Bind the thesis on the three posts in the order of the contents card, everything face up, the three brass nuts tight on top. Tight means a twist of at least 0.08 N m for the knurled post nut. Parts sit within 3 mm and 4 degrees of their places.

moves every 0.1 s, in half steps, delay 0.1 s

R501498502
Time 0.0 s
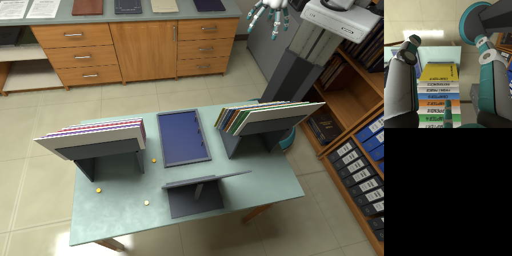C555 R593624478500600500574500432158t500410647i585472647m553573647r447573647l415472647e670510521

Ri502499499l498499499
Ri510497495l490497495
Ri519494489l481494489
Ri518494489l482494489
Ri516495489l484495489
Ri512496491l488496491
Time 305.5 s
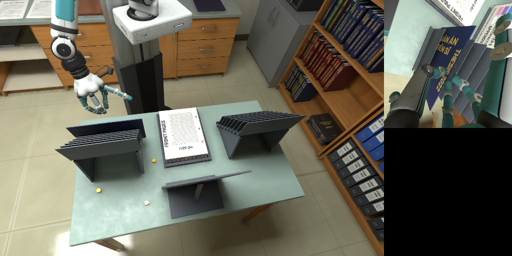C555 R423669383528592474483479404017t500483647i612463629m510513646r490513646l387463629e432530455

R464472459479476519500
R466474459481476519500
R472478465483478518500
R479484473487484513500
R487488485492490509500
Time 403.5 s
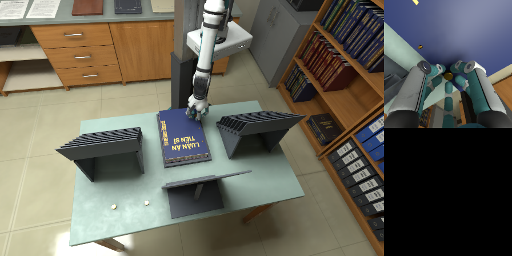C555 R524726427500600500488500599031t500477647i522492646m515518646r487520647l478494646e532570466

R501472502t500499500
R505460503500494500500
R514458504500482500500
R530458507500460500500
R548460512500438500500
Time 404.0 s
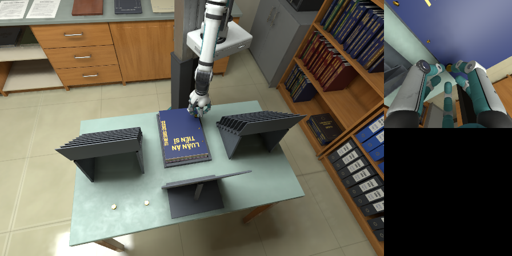C555 R527717427500600500473500596033t500476646i523492646m515520646r486520646l477493647e535564474

R562462516500422500500
R568460516500414500500
R569460518502410499500
R570460515502410499500
R570460515499410498500
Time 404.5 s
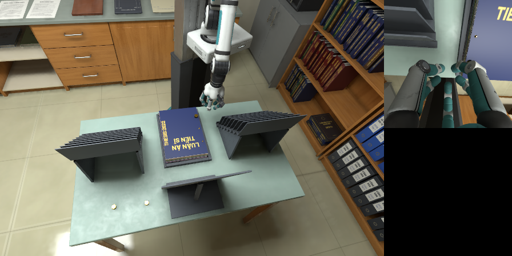C555 R543708431499600500417499556033t500476646i523492646m515520646r486520646l477493647e542559483

R570460515499410498500
R570460515502408499500
R571462517502408499500
R569464519501410497500
R566466523501410497500
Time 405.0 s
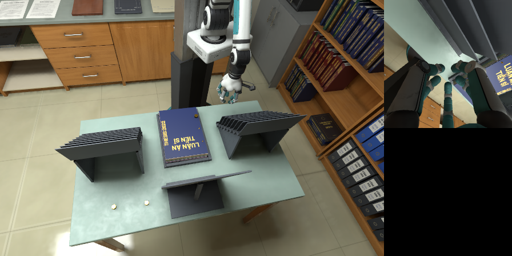C555 R565696436499600500406499466033t500476646i523492646m515520646r486520646l477493647e549554497

R565466525502410499500
R566468529502410499500
R565470531501410497500
R562472535501408497500
R560474537502408499500
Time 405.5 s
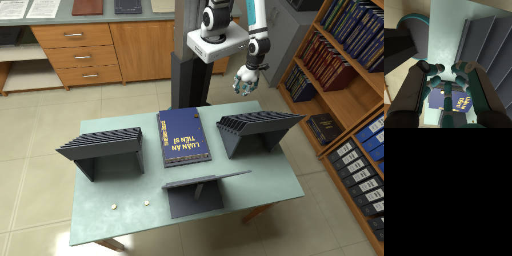C555 R583688444499600500464500407033t500476646i523492646m515520646r486520646l477493647e549553506

R559474538500410500500
R557476540499410498500
R556478543501410497500
R555478541502410499500
R555478539502412499500
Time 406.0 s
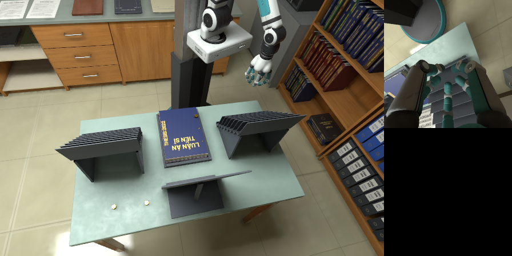C555 R599682454499600499547500412033t500476646i523492646m515520646r486520646l477493647e549552512

R545482536502424499500
R532486527502442499500
R520490515502464499500
hold
hold
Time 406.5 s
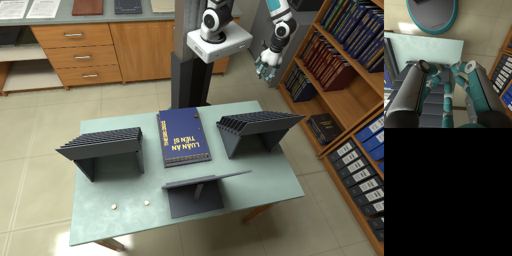C555 R607679460499600500581501442033t500476646i523492646m515520646r486520646l477493647e549552513

R496500501499500498500
hold
hold
B501498498
B502492493
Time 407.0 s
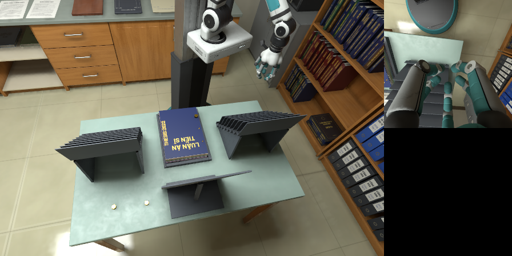C555 R607679460500600499581500442033t500476646i523492646m515520646r486520646l477493647e548552513

B505482486
B508472478
B510464471
B511456464
B513449459
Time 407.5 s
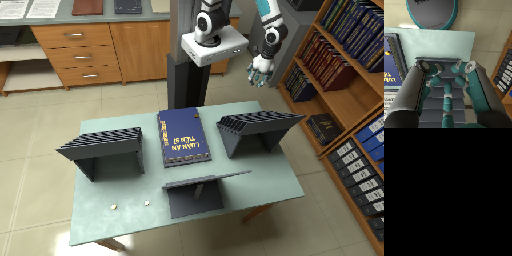C555 R589679442500600500576500434033t500476646i523492646m515520646r486520646l477493647e535552500

B514443454
B515439450
B515435447
B516433446
B516433446
